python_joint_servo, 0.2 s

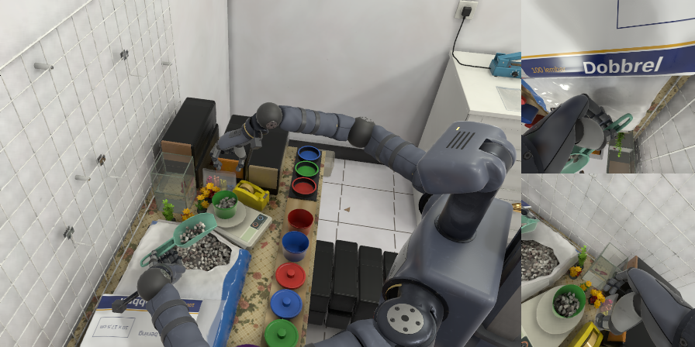R joints 82 30 -65 80 63 -72 26, 678 -113 188, 4 4 -100, 93 37 5, 44, tips 15 18 124, 24 76 125, 6 76 125, -10 40 66, -22 39 60. L joints 80 52 -88 80 -65 43 -10, 692 220 106, 79 -59 -16, 35 23 91, 0, tips 15 -38 124, 19 -52 125, 4 -50 126, -13 -48 121, -27 -48 109. Torso joints 510. Base. Camera 125 691 1044, 36 -65 -67, -86 -50 3
right.servo_j([1.433, 0.524, -1.136, 1.403, 1.105, -1.263, 0.446])
right.gripper.move(0.044)
right.move_thumb(0.015, 0.018, 0.124)
right.move_index(0.024, 0.076, 0.125)
right.move_middle(0.006, 0.076, 0.125)
right.move_ring(-0.010, 0.040, 0.066)
right.move_little(-0.022, 0.039, 0.060)
left.servo_j([1.401, 0.910, -1.533, 1.393, -1.134, 0.755, -0.173])
left.gripper.move(0.000)
left.move_thumb(0.015, -0.038, 0.124)
left.move_index(0.019, -0.052, 0.125)
left.move_middle(0.004, -0.050, 0.126)
left.move_ring(-0.013, -0.048, 0.121)
left.move_little(-0.027, -0.048, 0.109)
torso.move(0.510)
base.move(0.000, 0.000, 0.000)

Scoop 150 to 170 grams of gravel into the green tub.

right.move_thumb(0.015, 0.017, 0.124)
right.move_index(0.023, 0.076, 0.125)
right.move_middle(0.006, 0.077, 0.125)
right.move_ring(-0.010, 0.040, 0.067)
right.move_little(-0.021, 0.039, 0.060)
left.servo_j([1.405, 0.908, -1.535, 1.398, -1.136, 0.750, -0.154])
left.move_thumb(0.014, -0.067, 0.110)
left.move_index(0.019, -0.035, 0.116)
left.move_middle(0.004, -0.044, 0.122)
left.move_ring(-0.011, -0.040, 0.117)
left.move_little(-0.027, -0.047, 0.109)
